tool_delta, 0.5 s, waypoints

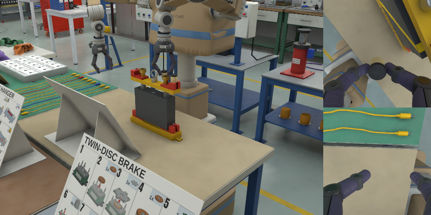R -330 565 1789, 0 100 0, 71 0 70, 64, tips 0 -19 146, 0 62 147. L 8 479 1476, 0 100 0, -97 0 -26, 20, tips 0 18 145, 0 -18 146. Base. Camera 1510, 0 40 91, 100 1 0

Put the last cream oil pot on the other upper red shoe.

R500500500500500500500t500500499i500500500 L490603429500500500485t500485494i500523490 B500500500
